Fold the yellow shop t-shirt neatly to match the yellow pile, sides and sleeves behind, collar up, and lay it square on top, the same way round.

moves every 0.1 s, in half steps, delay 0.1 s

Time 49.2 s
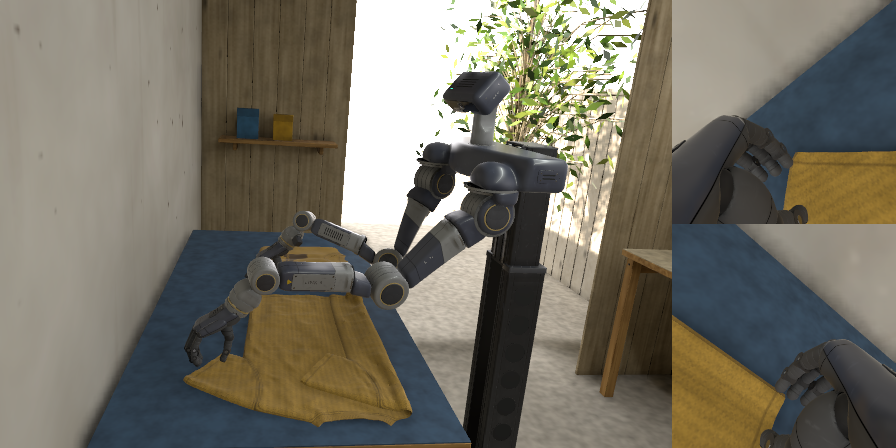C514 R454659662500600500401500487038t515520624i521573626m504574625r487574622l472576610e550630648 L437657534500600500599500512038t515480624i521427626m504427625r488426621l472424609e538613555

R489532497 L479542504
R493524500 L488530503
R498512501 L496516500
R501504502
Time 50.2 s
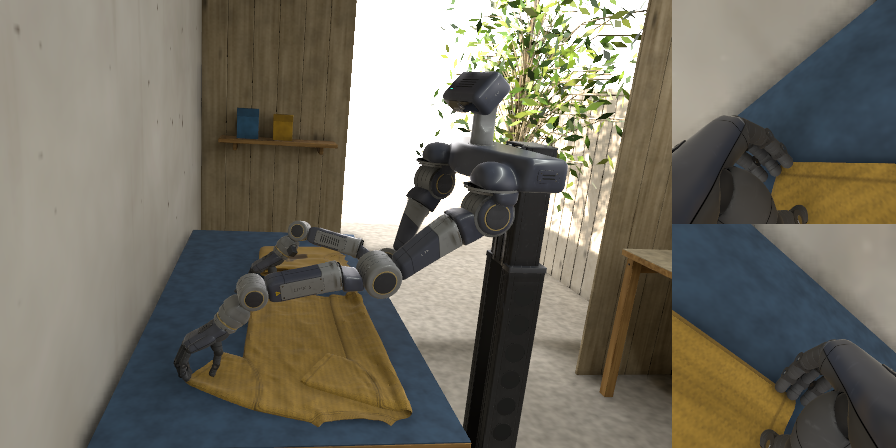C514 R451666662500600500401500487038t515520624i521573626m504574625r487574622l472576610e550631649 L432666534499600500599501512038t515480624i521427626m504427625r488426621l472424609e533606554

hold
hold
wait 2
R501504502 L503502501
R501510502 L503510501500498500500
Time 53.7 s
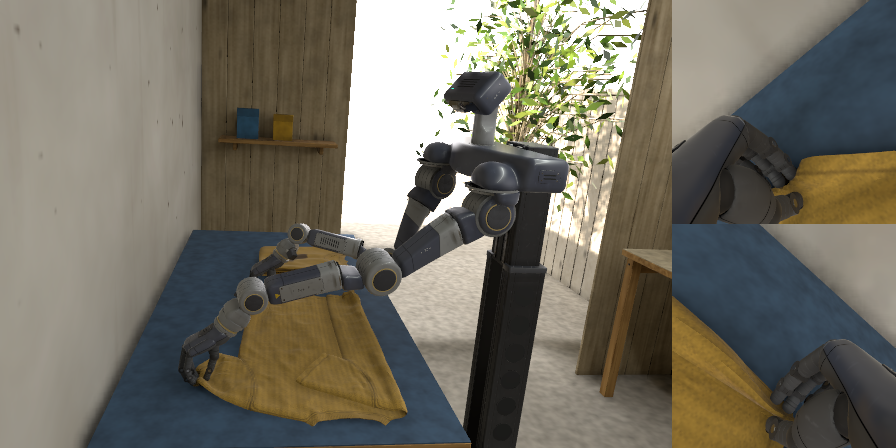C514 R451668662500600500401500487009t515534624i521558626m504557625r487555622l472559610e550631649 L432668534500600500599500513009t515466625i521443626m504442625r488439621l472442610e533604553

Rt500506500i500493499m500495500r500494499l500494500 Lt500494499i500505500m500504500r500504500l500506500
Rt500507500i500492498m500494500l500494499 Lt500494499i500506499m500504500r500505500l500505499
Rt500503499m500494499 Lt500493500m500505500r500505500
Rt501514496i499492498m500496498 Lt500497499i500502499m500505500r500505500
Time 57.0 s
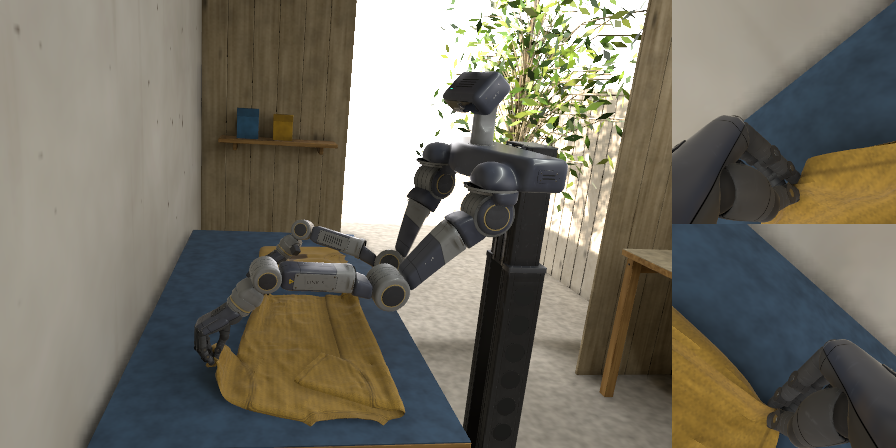C514 R453664662498600500401498487000t515538625i521551626m504550626r487547621l472549609e552632650 L439654535499600500599501513000t514460625i523448626m505450625r488453622l472451609e539615556

R511488503499500506500 L536462505500500504500
R513488501499500506500 L536464505500500504500
R513490501500500507500 L536466505500502504500
R514492503498500508500 L538468504499502506500
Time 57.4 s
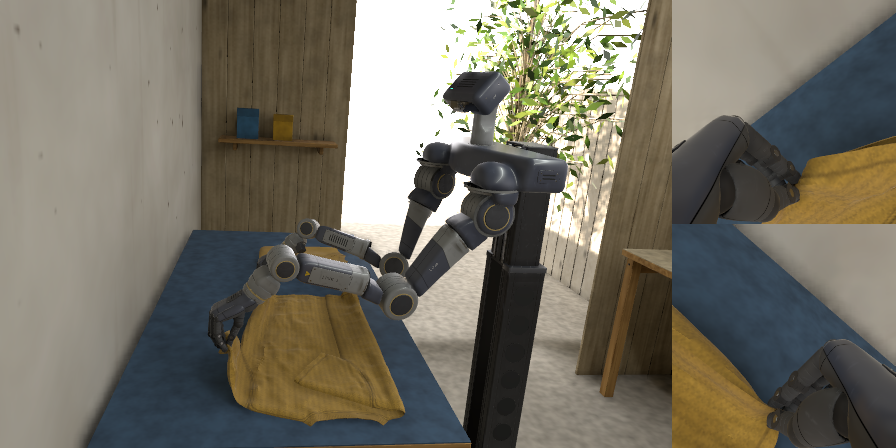C514 R455662662493600499401493487000t515538625i521551626m504550626r487547621l472549609e556633650 L447646536495600500599505513000t514460625i523448626m505450625r488453622l472451609e545621558

R514492503497500507500 L543470504499500506500
R514492503499500506500 L544474506499500506500
R514492503500500507500 L544478506499500506500
R515494502499500510500 L544482506500500504500
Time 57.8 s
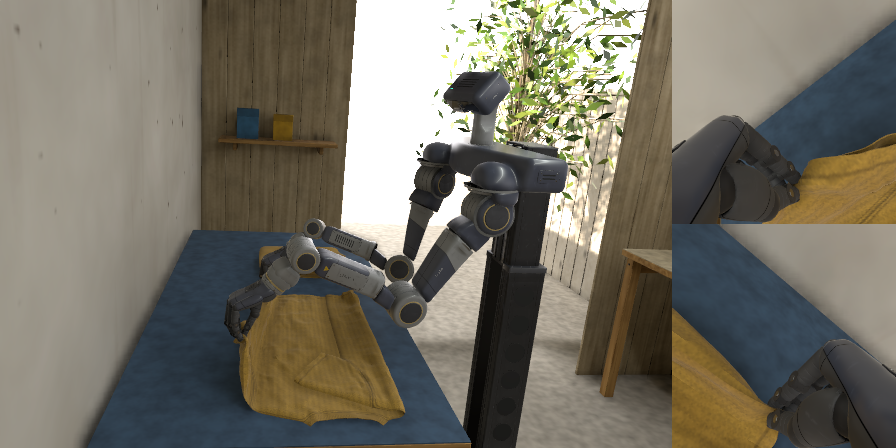C514 R457660663488599498402487487000t515538625i521551626m504550626r487547621l472549609e560636652 L456640537490599499599510512000t514460625i523448626m505450625r488453622l472451609e551626560

R515496502499500510500 L546484506500500504500
R515496502498500508500 L549484507500500507500
R515494502498500508500 L551486506500500507500
R518496503497500511500 L551488506499500506500
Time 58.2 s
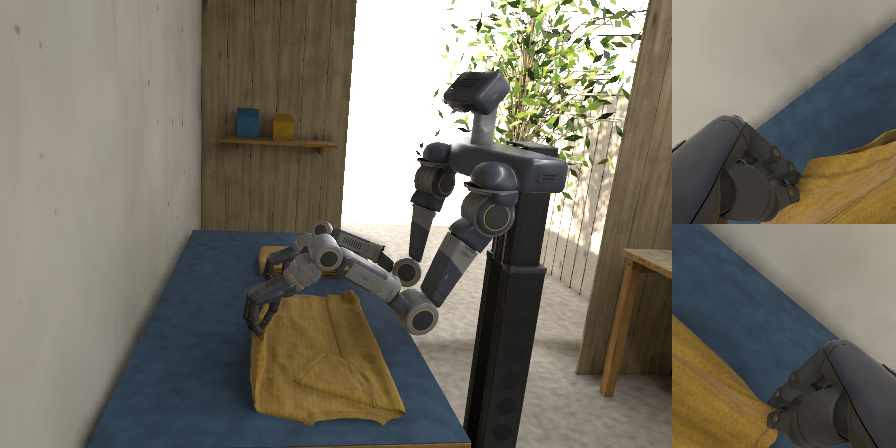C514 R460659663481598497403480487000t515538625i521551626m504550626r487547621l472549609e566638654 L466636538485599499598515512000t514460625i523448626m505450625r488453622l472451609e559632561

R518498503497500511500 L551492506499500506500
R517498504499500510500 L549494507500500507500
R515498502499500510500 L548498505498500508500
R517500501499500510500 L550502504500500507500
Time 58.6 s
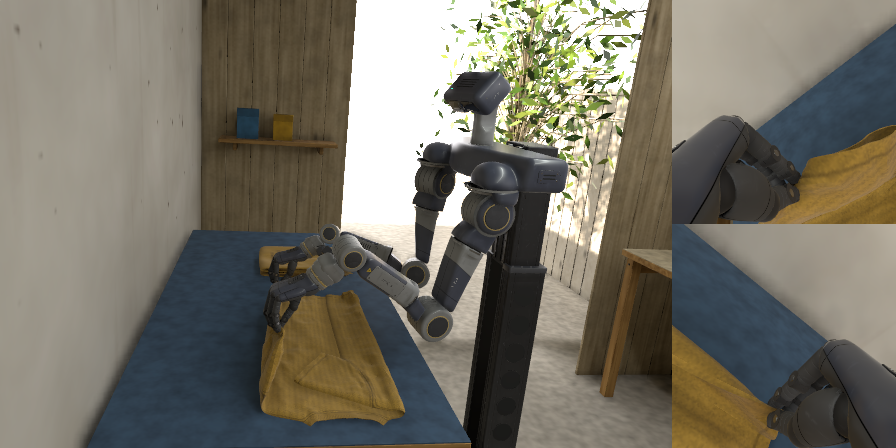C514 R463659664473596496405472488000t515538625i521551626m504550626r487547621l472549609e574640658 L476635539479598498597521512000t514460625i523448626m505450625r488453622l472451609e568636563

R518500503499500510500 L551506506499500506500
R517502501498500508500 L551508506499500506500
R515502502498500508500 L550510509500500507500
R515500502499500510500 L549514507500500507500
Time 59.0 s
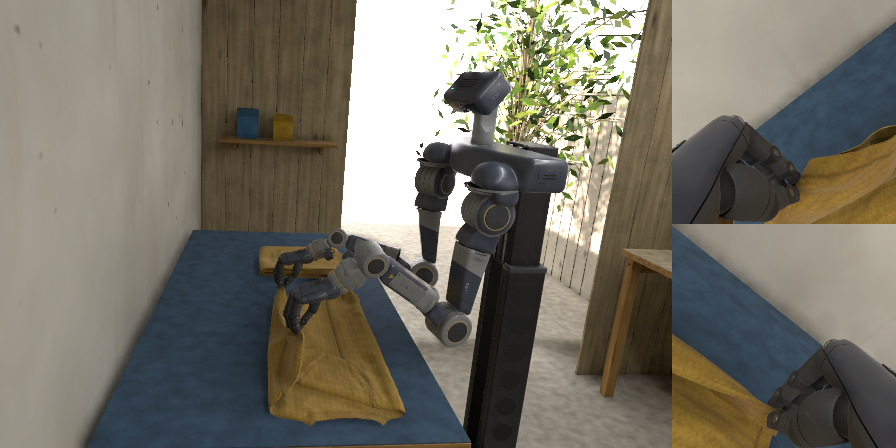C514 R466659664466594495407466488000t515538625i521551626m504550626r487547621l472549609e581641664 L487636540474597497596526512000t514460625i523448626m505450625r488453622l472451609e581640565

R515500502499500510500 L548514505500500507500
R515502502498500508500 L545514504499500506500
R515502502498500508500 L544518506499500506500
R515502502499500510500 L541524505499500506500
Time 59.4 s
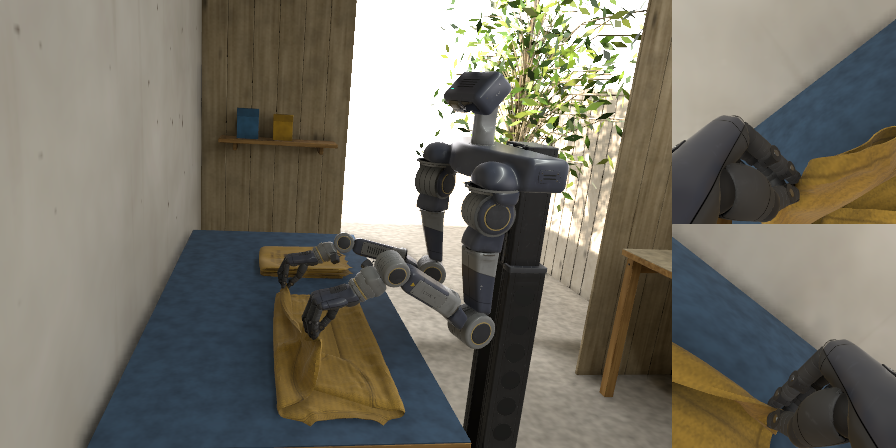C514 R469659664460591495409459488000t515538625i521551626m504550626r487547621l472549609e588642669 L497640542469595496594531512000t514460625i523448626m505450625r488453622l472451609e596642567

R514504503499500510500 L540528503500500504500
R513506501498500508500 L538530504500500504500
R512506500498500508500 L533530503499500506500
R510504501 L525528503499502506500
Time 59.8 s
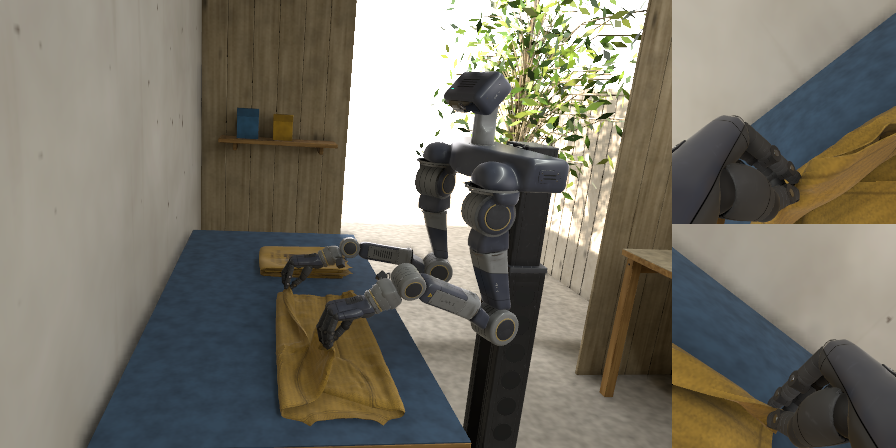C514 R472660664453588494413453489000t515538625i521551626m504550626r487547621l472549609e594641675 L506646543466594496593535512000t514460625i523448626m505450625r488453622l472451609e612640570

R508502502500500504500 L520522502
R506502501 L514516500501500502500
R503502501499500503500 L507508500
hold
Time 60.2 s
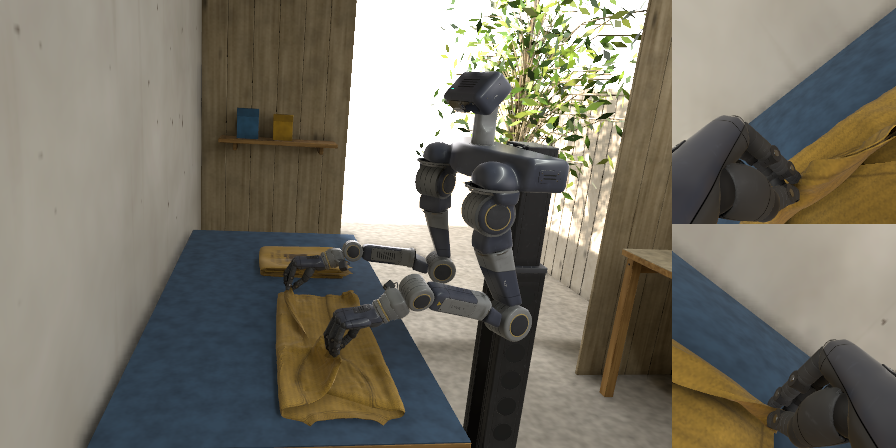C514 R473661665451587494414450489000t515538625i521551626m504550626r487547621l472549609e597640678 L509651543464593496592537511000t514460625i523448626m505450625r488453622l472451609e620638571

hold
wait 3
L500500500
hold
hold
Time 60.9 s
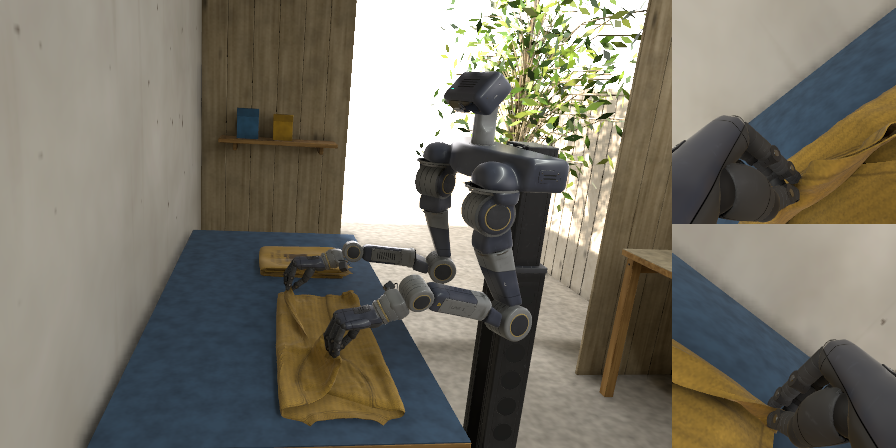C514 R473661665450587494414450489000t515538625i521551626m504550626r487547621l472549609e597640678 L509651543464593496592537512000t514460625i523448626m505450625r488453622l472451609e620638571

hold
L506502501499500503500
R503498501499500503500 L510508501499500506500
R506500501499500506500 L515512502497500507500
R506502501499500506500 L518516503498500508500
